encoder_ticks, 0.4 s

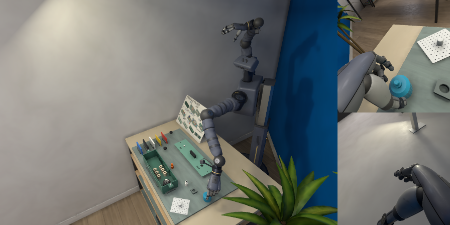R joints 163 12 -54 73 88 -104 36, 222 8 826, 68 7 -73, 59 54 60, 96, tips 15 -12 123, 21 106 124, 4 106 125, -13 107 122, -28 104 102. L joints 110 65 111 76 -61 -35 -55, 56 854 76, 24 8 -97, 31 -95 0, 44, tips 15 -6 125, 15 -87 126, 6 -43 74, -10 -40 66, -21 -39 59. Torso joints 694. Base. Camera -243 1629 1219, 47 -70 -53, -86 -51 -10
3903,2190,1438,2881,3046,868,2454,96,15,-12,123,21,106,124,4,106,125,-13,107,122,-28,104,102,3295,2782,3307,2915,1349,1646,1418,44,15,-6,125,15,-87,126,6,-43,74,-10,-40,66,-21,-39,59,694,0,0,2048

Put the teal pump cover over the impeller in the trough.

3903,2189,1438,2881,3046,868,2454,96,15,-12,123,21,106,124,4,106,125,-13,107,122,-28,104,102,3276,2812,3370,2890,1372,1681,1371,39,15,-10,125,15,-83,126,6,-43,74,-10,-40,65,-21,-40,59,694,0,0,2048
